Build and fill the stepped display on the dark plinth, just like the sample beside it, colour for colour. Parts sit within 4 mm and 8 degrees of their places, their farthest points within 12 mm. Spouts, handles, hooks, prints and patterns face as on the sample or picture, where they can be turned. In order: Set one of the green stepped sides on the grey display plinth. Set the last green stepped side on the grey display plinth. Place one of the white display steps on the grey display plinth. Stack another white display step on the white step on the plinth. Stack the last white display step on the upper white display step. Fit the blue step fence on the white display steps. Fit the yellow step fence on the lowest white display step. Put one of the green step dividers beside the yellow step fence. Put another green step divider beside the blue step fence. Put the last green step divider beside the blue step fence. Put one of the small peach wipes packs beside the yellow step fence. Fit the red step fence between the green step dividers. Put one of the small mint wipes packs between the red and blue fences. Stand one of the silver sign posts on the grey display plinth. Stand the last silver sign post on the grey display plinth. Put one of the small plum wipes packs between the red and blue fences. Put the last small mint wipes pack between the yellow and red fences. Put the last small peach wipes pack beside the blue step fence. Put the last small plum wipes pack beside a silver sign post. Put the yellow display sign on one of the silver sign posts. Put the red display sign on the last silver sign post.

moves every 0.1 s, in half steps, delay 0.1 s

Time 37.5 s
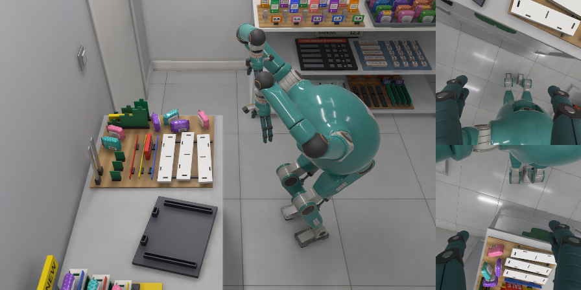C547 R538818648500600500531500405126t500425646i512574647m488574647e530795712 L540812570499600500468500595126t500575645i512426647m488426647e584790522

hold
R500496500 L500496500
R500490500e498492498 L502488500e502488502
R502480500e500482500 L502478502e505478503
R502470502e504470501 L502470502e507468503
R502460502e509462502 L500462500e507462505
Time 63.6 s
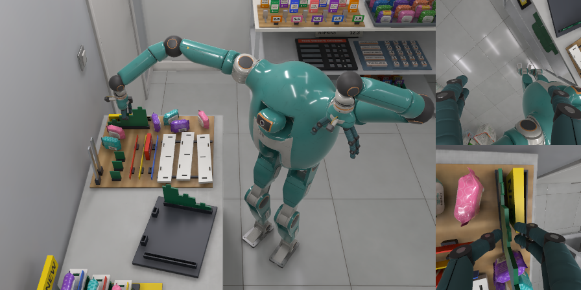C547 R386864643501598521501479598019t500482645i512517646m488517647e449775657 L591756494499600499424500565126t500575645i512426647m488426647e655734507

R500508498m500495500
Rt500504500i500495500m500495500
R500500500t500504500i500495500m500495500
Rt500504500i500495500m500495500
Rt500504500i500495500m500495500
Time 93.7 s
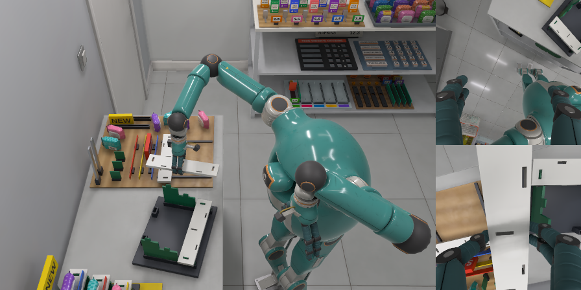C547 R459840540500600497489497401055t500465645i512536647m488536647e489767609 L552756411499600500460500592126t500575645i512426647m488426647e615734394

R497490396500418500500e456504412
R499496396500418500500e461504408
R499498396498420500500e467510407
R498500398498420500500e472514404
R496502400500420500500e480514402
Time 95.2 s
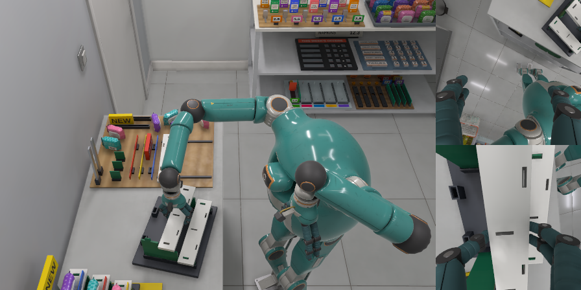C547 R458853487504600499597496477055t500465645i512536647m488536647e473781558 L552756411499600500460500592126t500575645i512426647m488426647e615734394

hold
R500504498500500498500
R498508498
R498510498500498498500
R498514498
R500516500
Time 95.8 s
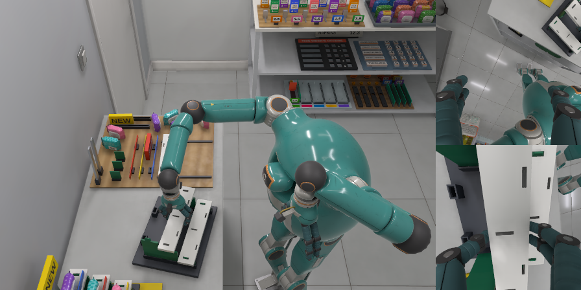C547 R458854486505600499597495478055t500465645i512536647m488536647e473782558 L552756411499600500460500592126t500575645i512426647m488426647e615734394

R500518500
R500518500e501504494
R500520500e501504494
R500518500e499506496
R500516500
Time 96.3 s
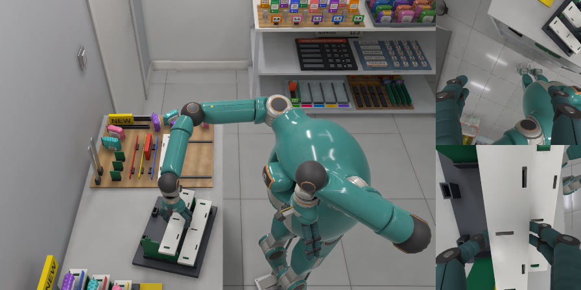C547 R458859486505600499597495478055t500465645i512536647m488536647e473784557 L552755411499600500460500592126t500575645i512426647m488426647e615734394

R500510500
R500508500502500500500
R500504500
R500502502
hold
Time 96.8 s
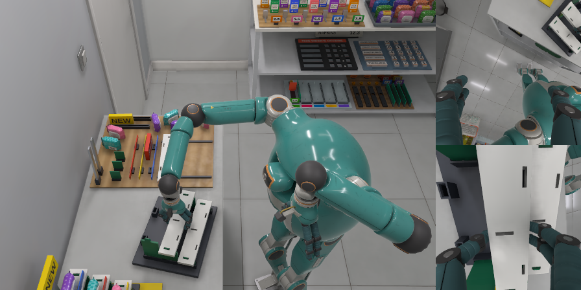C547 R458861486505600499597495478055t500465645i512536646m488536647e473785557 L552756411499600500460500592126t500575645i512426647m488426647e615734394

hold
Rt500525493i500479495m500479495
Rt500509498i500493499m500493499
R500502500t500499500i500501500m500501500
Rt500498500i500502500m500502500
Rt500497500i500503500m500503500
Rt500497500i500504500m500504500
Rt500497500i500503500m500503500
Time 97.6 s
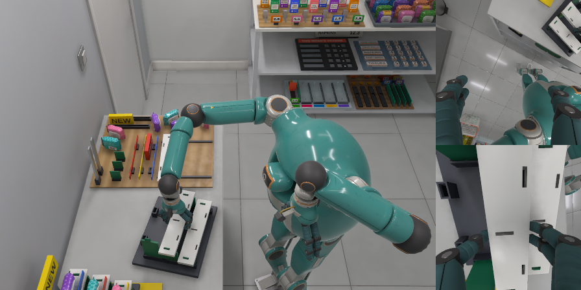C547 R458861486505600500597495478060t500462645i512539646m488539647e473785557 L552756411499600500460500592126t500575645i512426647m488426647e615734394

Rt500497500i500501500m500501500
R500498500
R500490500t500499501
R500478502
R499458506
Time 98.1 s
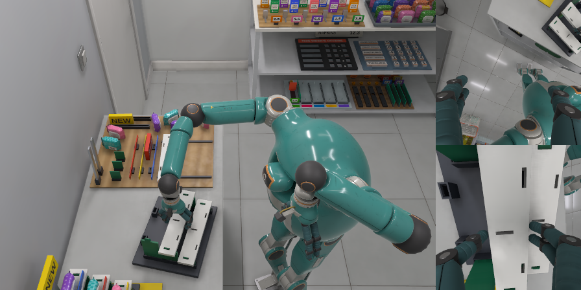C547 R458859486505600500597495478066t500458645i512541646m488541647e473784557 L552756411499600500460500592126t500575645i512426647m488426647e615734394

R497444515t500496500i500504500m500504500
R495438540500498498500t500493500i500506500m500506500
R490438566500496498500
R486446591500494500500e509462586
R483456608500494500500e516466599
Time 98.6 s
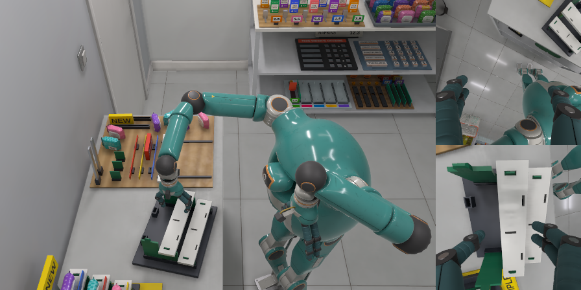C547 R456844497505600499598495480077t500452646i512546647m488546647e473777566 L552756411499600500460500592126t500575645i512426647m488426647e615734394

R481470617500494500500m500501500e521478602
R482486619500492500500e526488599
R480506619500492500500e531498593
R479524617500494500500e536504586
R481540615502494500500e535510576
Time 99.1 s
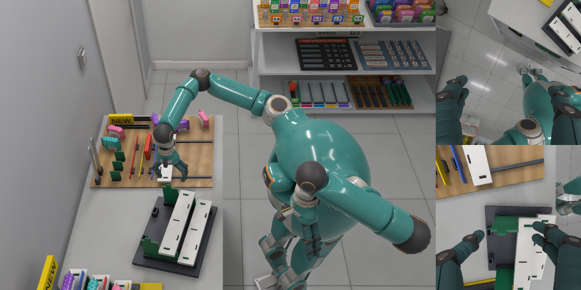C547 R450840530504600499599496487079t500451646i512547646m488547647e480771594 L552756411499600500460500592126t500575645i512426647m488426647e615734394

R481548615502492500500e536512570
R480554613500494500500e537510564
R480552613500494500500
R480550613500494502500
R480550613500494502500
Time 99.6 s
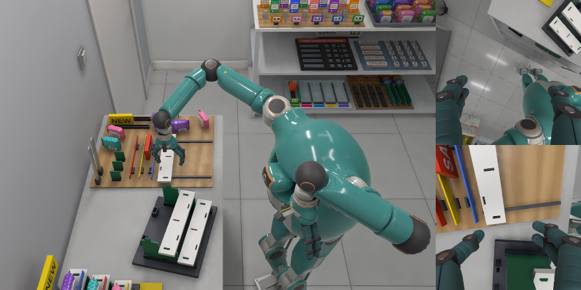C547 R445853561505600500600495493079t500451646i512547646m488547647e490774613 L552756411499600500460500592126t500575645i512426647m488426647e615735394

R482552611500494500500
R482552604500494500500
R486552583500494502500
R491552559
R495542532
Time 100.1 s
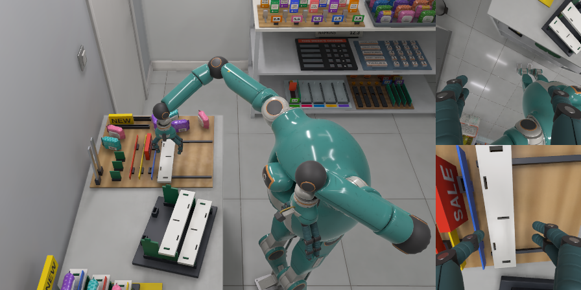C547 R441868588504600499600496498079t500451646i512547646m488547647e498778622 L552756411499600500460500592126t500575645i512426647m488426647e615734394

R498528511
R500514502
hold
hold
hold
R498506498
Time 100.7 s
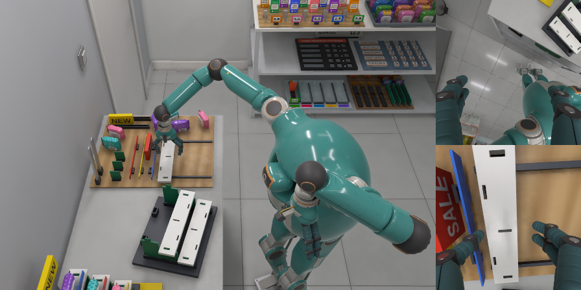C547 R441873591504600500600496498079t500451646i512547646m488547647e497780622 L552756411499600500460500592126t500575645i512426647m488426647e615734394

R495514497e490502490
R495522497
R495524497
R500528500502498500500
R502524502
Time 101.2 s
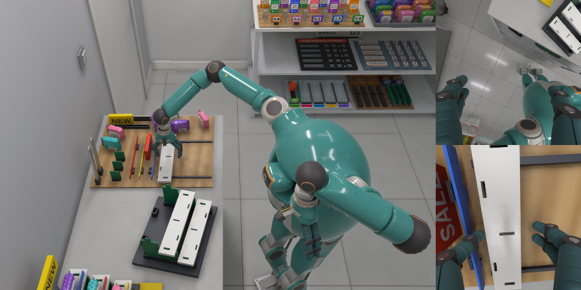C547 R440878591504600500600496499079t500451646i512547646m488547647e495782620 L552756411499600500460500592126t500575645i512426647m488426647e615734394

R504516501
R504508499t500504500i500496500m500496500
R502504500t500505500i500495500m500495500
Ri500495500m500495500
Rt500498500i500495500m500495500
